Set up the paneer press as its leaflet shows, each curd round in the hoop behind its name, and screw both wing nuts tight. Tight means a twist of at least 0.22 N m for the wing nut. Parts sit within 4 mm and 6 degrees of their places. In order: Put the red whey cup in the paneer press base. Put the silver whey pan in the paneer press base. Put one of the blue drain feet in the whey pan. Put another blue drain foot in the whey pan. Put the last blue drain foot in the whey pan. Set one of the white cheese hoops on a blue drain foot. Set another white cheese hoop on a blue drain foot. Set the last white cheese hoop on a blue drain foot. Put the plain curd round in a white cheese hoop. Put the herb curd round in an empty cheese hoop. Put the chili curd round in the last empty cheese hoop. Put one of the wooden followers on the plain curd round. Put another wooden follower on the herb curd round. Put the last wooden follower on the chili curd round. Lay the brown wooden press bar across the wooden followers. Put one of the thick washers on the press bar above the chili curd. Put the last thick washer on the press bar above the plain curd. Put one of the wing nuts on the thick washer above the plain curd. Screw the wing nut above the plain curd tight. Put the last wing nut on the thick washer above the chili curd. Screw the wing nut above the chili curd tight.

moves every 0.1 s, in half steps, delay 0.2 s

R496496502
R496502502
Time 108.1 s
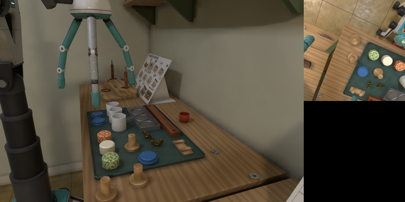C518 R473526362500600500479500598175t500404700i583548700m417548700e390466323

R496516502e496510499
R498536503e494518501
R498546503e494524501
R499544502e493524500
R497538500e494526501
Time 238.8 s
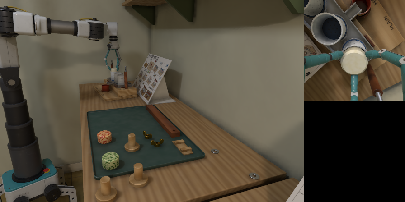C518 R434563637500600501428499569051t500468699i528516699m472516699e424494544

Rt500501500i500501500m500500501
Rt500499500i501500500m499500500
Rt500498500i502501500m499501500
Rt500497500i502501500m498501499
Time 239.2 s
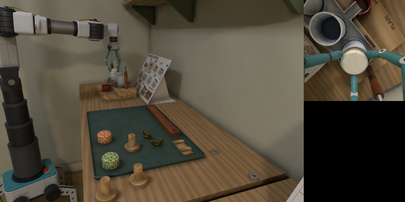C518 R435565637500600501428499569052t500467700i528516699m472516700e424495544

Rt500496500i504502500m496502500
Ri503502500m497502500
hold
Rm499501500
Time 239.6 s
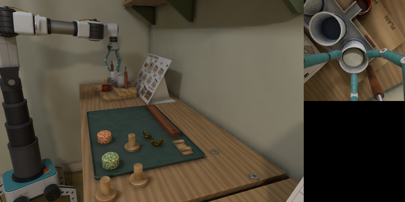C518 R435565637500600501428499569058t500464699i530517699m469517699e424495544

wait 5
R497500498
hold
hold
R496498499
hold
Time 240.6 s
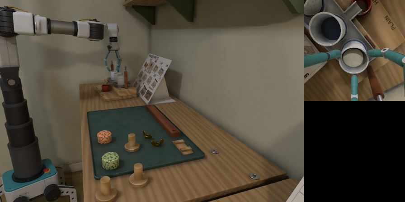C518 R434565636500600501428499569062t500463699i532518699m467519700e424495544

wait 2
R498482496
R499466487
R504456456500504500500
R508460420500508500500t500499500i501501500
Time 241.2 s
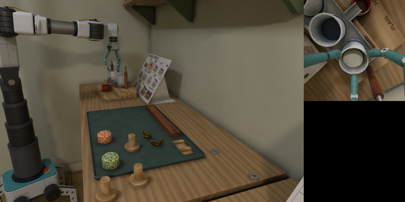C518 R434564636500600501428499569062t500463699i532518699m467519700e424495544

R512472386500510500500
R516484367500510500500e544498372
R517496358499512502500e538500367
R516502357499512502500
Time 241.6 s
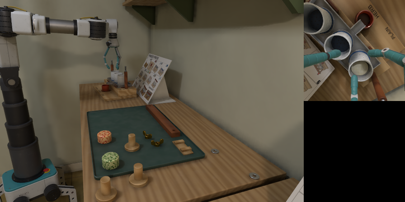C518 R436558623500600501431499572063t500462699i533519699m467519700e430493533

R516508357497512500500
R514510358497512500500
R514512358497512500500
R514512358499512502500
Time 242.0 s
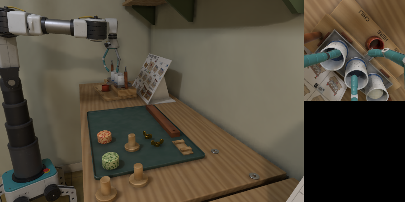C518 R440559598500600501436499577063t500462699i533519699m467519700e436494509

R516512357499512502500e484498359
R517510358499512502500
R516512357497512500500
R517512358497512500500
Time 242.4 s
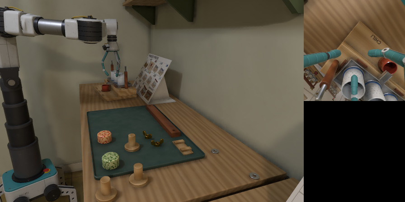C518 R443561574500600501442499581063t500462699i533519699m467519700e435495485

R517512358498512499500
R517510358500512500500
R516510357500512500500
R516510357499512502500
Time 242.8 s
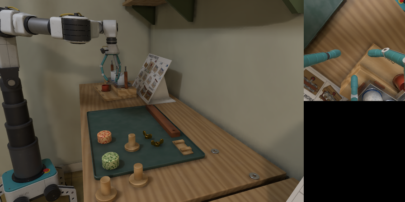C518 R447564550500600501448500585063t500462699i533519699m467519700e429494462

R514510358497512500500
R516512359497512500500
R516512359498512499500
R516512357498512499500
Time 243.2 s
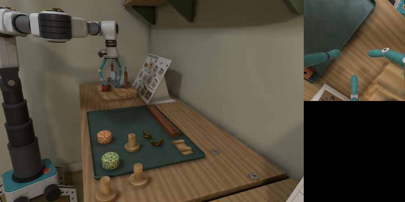C518 R450566526500600501454499589063t500462699i533519699m467519700e418492442

R516510357500512500500
R516510357500512500500
R517510358500512500500
R517510358498512499500e425480447
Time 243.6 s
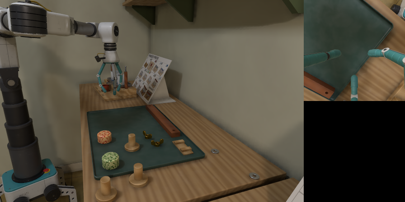C518 R454569501500600501460499592063t500462699i533519699m467519700e404488427

R517510358498512499500e429484455
R517510358498510499500e433486460
R516510357498512499500e437486465
R516510357498512499500e448490473
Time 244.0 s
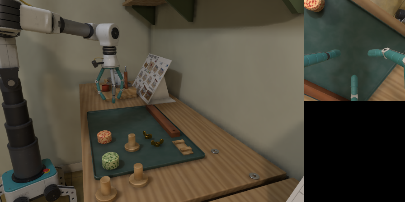C518 R457571477500600500467500594063t500462699i533519699m467519700e391484417

R514510358498512499500
R516510359500512500500
R516510357500512500500
R516510357498512499500
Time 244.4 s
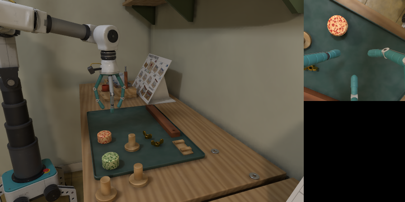C518 R461573453500600500473500596063t500462699i533519699m467519700e381481411

R516512357498512499500e485502494
R516512359498512499500
R518514361498512499500
R518518361498512499500
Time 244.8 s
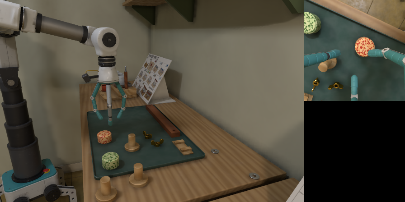C518 R464576429500600501480499598063t500462699i533519699m467519700e376480409

R515526364498512499500
R516534374498510499500
R510538406498508499500
R506538443
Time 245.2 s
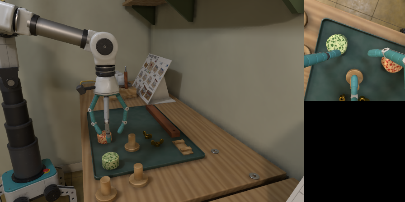C518 R468580405500600501487499599063t500462699i533519699m467519700e377481410

R500524476
hold
R497500500
hold
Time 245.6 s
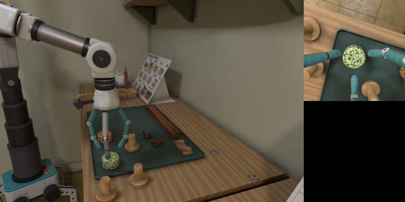C518 R469586395500600501490499599063t500462699i533519699m467519700e382483412

hold
hold
hold
R498498506
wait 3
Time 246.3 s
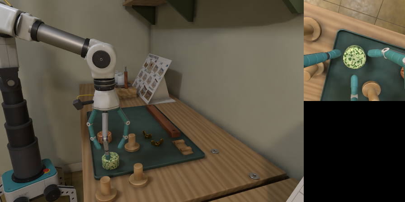C518 R469586395500600500490500599063t500462699i533519699m467519700e381482412

hold
R498502503
R498510503
R498520503
R498528503
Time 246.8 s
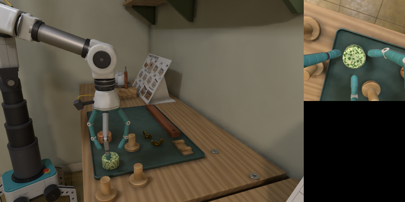C518 R469586395500600500490500599063t500462699i533519699m467519700e382483412

R499528502
R497522500
R496516502
R496510502t500503500i498499500m502499500
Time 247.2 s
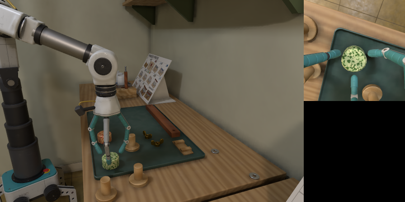C518 R470591395500600500490500599063t500462699i533519699m467519700e384483413

Rt500505500i496498500m504498500
R498502503t500505500
Rt500505500i496498500m504497500
Rt500505500i496498500m504497500
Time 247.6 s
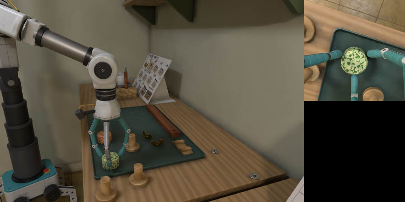C518 R470593395500600500490500599057t500466699i530518699m470517700e385484413

Rt500505500i496498500m504497500
Rt500502499i498498499m503499499
Rt500506498i493495498m508495497
Rt500510497i487492497m514492496
Rt500511497i486492496m514491496
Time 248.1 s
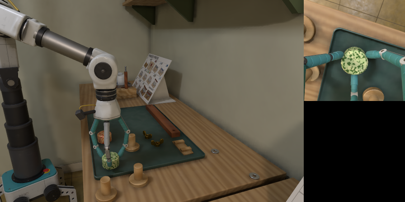C518 R470594395500600500490500599052t500469700i528517699m472516700e385484413

Rt500511498i486492497
R496488502
R495472504
R492450521e487500494
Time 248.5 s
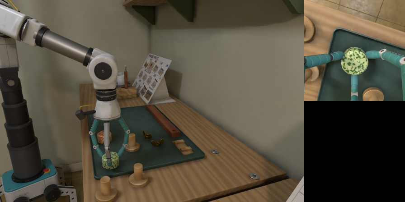C518 R470594395500600500490500599049t500470699i527516699m473516699e385484413

R488432555500502500500e475498487
R482428588e469494485
R478436614500502500500
R475450629500502500500
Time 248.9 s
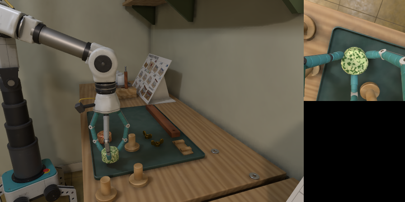C518 R469588398500600500490500599049t500470699i527516699m473515699e381483411

R475462636500504500500
R472470640
R472474640502504501500
R474476641e514508505
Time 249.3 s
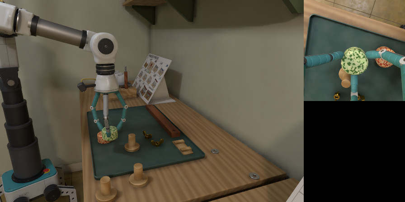C518 R465579418501600499491501600049t500470699i527516699m473515699e375480409

R474478641502504501500
R474480641
R474480641
R472480640500502500500
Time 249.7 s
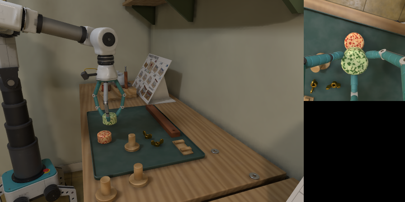C518 R461575442500600500494501600049t500470699i527516699m473515699e376480409

R474478641
R474478641502504501500t500510498m514493497
R474478641502504501500
R474480641
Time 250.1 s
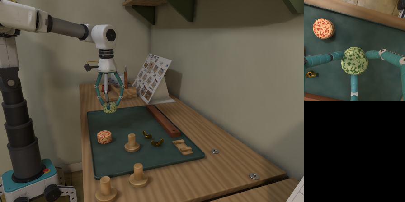C518 R457572465501600499495501600049t500470699i527516699m473515699e383481412

R472480640500502500500
R472480640500504500500
R472480640
R474478641
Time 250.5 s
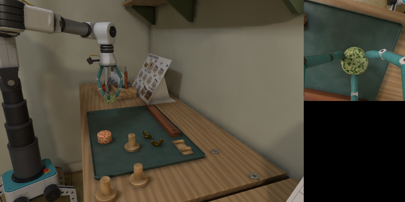C518 R453569489500600499497501600049t500470699i528516699m473516699e394484419

R475478639503502500500i485493496m514492497
R477478640503504500500e580520584
R477478640
R479478640
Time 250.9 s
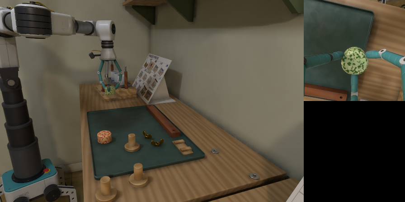C518 R449566513500600499499501600049t500470699i527516699m473516699e408489431

R481478641500502500500
R483478642500504500500
R484478643
R486478642503504500500
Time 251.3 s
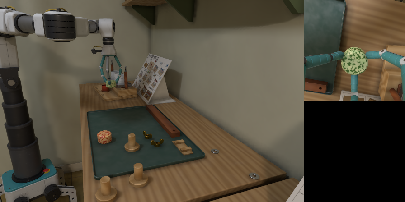C518 R446563536500600500500500600049t500470699i527517699m473516699e422492448

R487478640e544500624
R489478640501504498500i486491496m515492496
R494478640
R496478641
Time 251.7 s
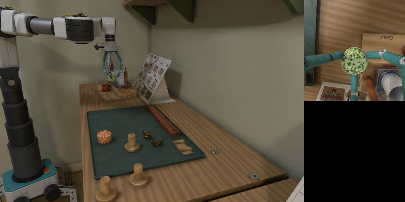C518 R443560560500600500503500600049t500470699i527517699m473516699e432494470

R498478641501502498500
R498480641501504498500
R500482642
R499490639503504500500
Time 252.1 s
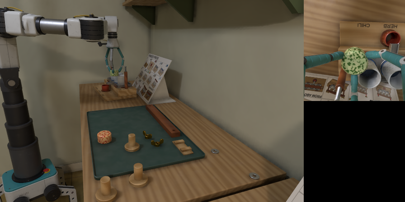C518 R443556584500600500504500600049t500470699i527516699m473516699e436493494

R501500633e481496631
R501514609e479500605
R500524573
R498526538
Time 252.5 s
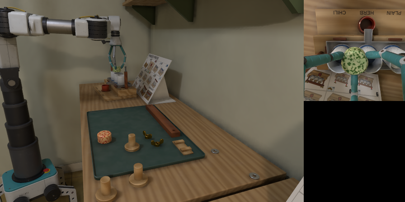C518 R444555608500600500506500600049t500470699i527516699m473516699e434492517

R498516513
hold
hold
hold
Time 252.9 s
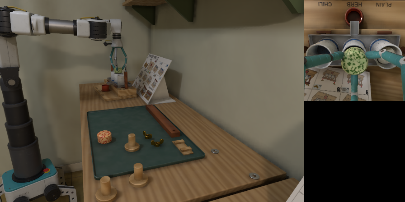C518 R444559618500600500507500600049t500470699i527516699m473516699e432493526

hold
R496498499498502499500
Rt500507499i489494497m512494497
R496500499501500498500t500505499i491495498m509496498
R496502499501500498500t500504499i493496498m508496498
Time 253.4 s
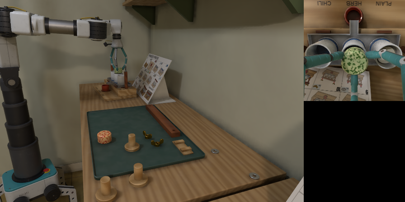C518 R444559618500600501507499600049t500470699i527516699m473516699e432494526

R497506498t500503500i494497499m507497499
R496510499i495497499m506498499
R497516500t500503500i495498499m505498499
R497518500
